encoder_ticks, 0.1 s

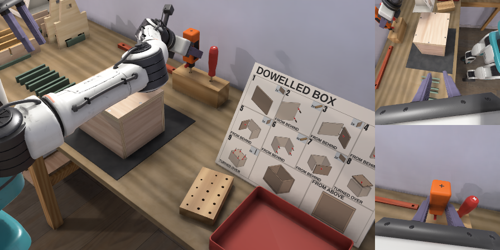R joints 91 14 -108 55 49 -45 72, 800 -142 143, 80 -6 -59, -8 -100 0, 42. L joints 126 57 -119 106 125 -67 -43, 452 189 230, 7 -43 -90, -99 -14 -1, 37. Torso joints 409. Base. Camera -192 -743 812, 65 40 -65, 54 -84 1
3080,2205,817,2673,2603,1535,2871,42,3483,2701,697,3253,3474,1281,1564,37,409,0,0,2048

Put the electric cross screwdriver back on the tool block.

3080,2205,818,2673,2603,1534,2871,32,3484,2702,697,3254,3474,1281,1565,37,409,0,0,2048
